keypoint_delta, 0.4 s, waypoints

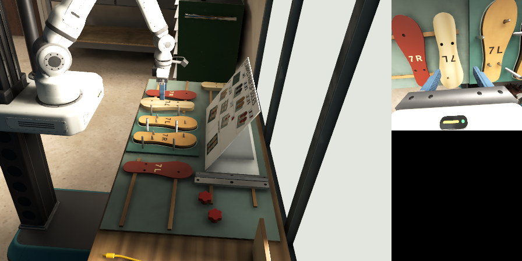R -98 709 1287, -1 100 -1, -3 -1 -100, 79. Base. Camera 811, 3 57 82, 100 -6 0

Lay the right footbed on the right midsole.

R497511637498500498498499498 B500500500
